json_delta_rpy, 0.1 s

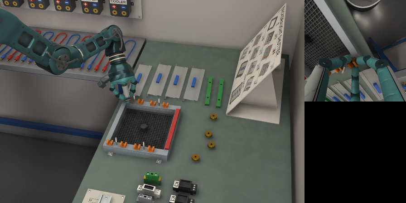R 503 51 48, 6 -7 -100, 34 94 -4, 18, tips 0 -19 152, 11 6 150, -17 10 153. Base. Camera -47 -961 1022, 41 63 -66, 82 -58 -4

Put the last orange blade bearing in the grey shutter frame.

{"arm": {"position": {"x": 0.6, "y": -1.1, "z": 5.0}, "rotation": {"roll": 0.8, "pitch": 0.8, "yaw": 0.0}, "grip": 0.14, "thumb": {"thumb_x": 0.0, "thumb_y": -1.3, "thumb_z": 1.0}, "index": {"index_x": 2.2, "index_y": 1.1, "index_z": 1.1}}}
